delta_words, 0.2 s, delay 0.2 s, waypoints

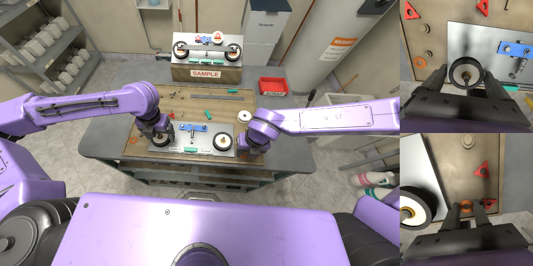R 172 523 198, 0 100 0, 100 0 -8, 33. L -152 488 255, 0 100 -1, 99 -1 -14, 85. Base. Head 4 61. Camera 544, 0 88 48, 100 0 0

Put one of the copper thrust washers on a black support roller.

R left 20 up 60 away 10 tipaway 0 close 3 L up 30 tipaway 0 close 1
